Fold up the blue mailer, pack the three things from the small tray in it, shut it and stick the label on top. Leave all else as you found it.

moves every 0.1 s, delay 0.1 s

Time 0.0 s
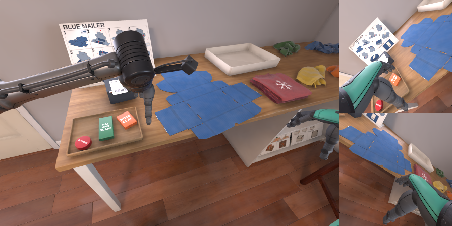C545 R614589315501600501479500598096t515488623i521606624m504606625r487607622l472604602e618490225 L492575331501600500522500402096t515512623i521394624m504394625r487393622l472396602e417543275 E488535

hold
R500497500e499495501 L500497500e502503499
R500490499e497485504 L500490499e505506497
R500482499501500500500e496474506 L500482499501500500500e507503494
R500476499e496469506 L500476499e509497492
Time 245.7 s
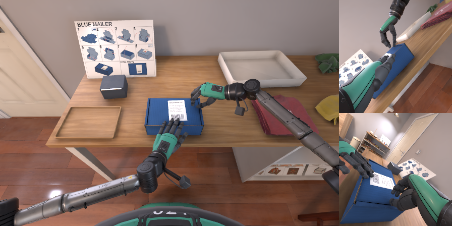C552 R536621355460590515416457532010t514533626i521557625m504557626r487557621l472559610e603581265 L510641316513591538469541414030t555396574i527357597m504346601r482355597l460377585e415594247 E500549

Rt501504499 Lm501506506r500498496
Rt501498499i500505500m500504500r500505500l500505500 L499498497m501506507r500500501
Rt500491499i500510500m500510499r500509500l500510500 L499486495r500501503
R502496500t500485499i500515500m500512499r500514500l500510500 L492477497i500502503m500506507r500501502
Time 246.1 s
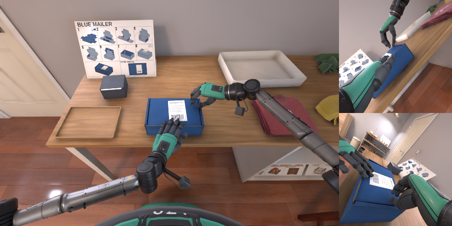C552 R536621355460590515416457532013t515533624i521561625m504561625r487561621l472564610e603581265 L509638315513592537469539414027t555396574i527359599m505350606r482354595l460377585e414594247 E500549

R506490498499499499500t500488500m500512500r500510500l501509500 L478473505498501500500i499499499m500500501r500501502
R515483496r500507500l500507500 L464476512498502500500i499498498m499496495
R526477494500502500500r500503500 L454482517498502501500m499495494e461465503
R536474492500505500500 L450487520498502501500e461460502
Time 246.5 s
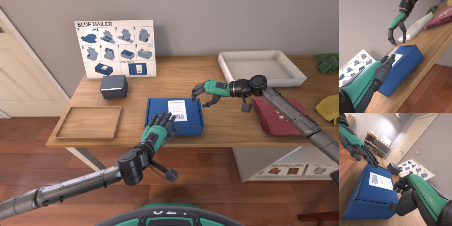C552 R542614353461591515416458533036t515521624i521572625m504572625r487572621l472574610e609578263 L495629319513593535467537413028t555396574i527357598m505349604r482355597l460377585e401584248 E500549

R543475490500508500500 L449488521498503500500i500499499
R546477488500509500500 L449488520499503500500
R547477488500508500500 L448487520499502501500
R538481490499506500500 L448488520498502501500
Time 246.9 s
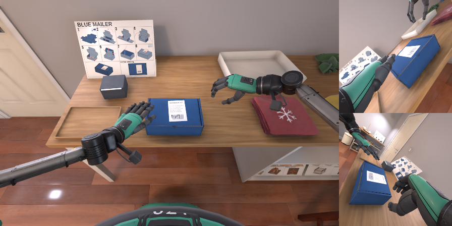C552 R561603349463591520420458543037t515521624i521573625m504573625r487573621l472574610e621570252 L473624328514594532463535414030t555396574i527356597m504347602r482355597l460377585e387565246 E500549

R519491495 L448488521498502501500
R504498499500501500500 L458491518499502500500
L478495510
hold
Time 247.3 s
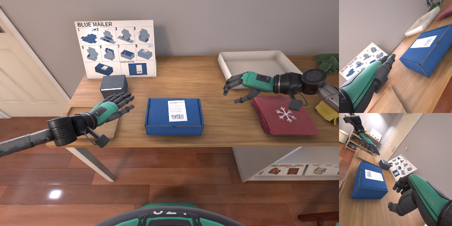C552 R566601347464591521421458545037t515521624i521573625m504573625r487573621l472574610e623567249 L456620334515594530460534415030t555396574i527356597m504347602r482355597l460377585e382553243 E500549

hold
hold
hold
hold
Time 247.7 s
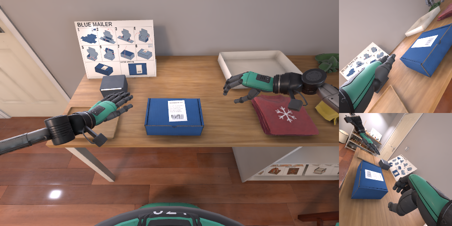C552 R566601348464591521421458545037t515521624i521573625m504573625r487573621l472574610e623567249 L456620334515594530460534415030t555396574i527356597m504347602r482355597l460377585e381553243 E500549

hold
hold
hold
hold
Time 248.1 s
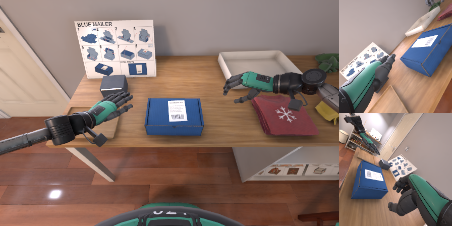C552 R566601348464591521421458545037t515521624i521573625m504573625r487573621l472574610e623567249 L456620334515594530460534415030t555396574i527356597m504347602r482355597l460377585e381553243 E500549

R500500500
hold
hold
hold
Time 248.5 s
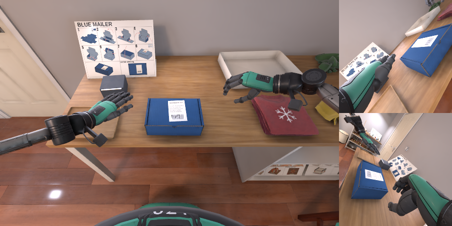C552 R566601348464591521421458545037t515521624i521573625m504573625r487573621l472574610e623567249 L456620334515594530460534415030t555396574i527356597m504347602r482355597l460377585e381553243 E500549

done
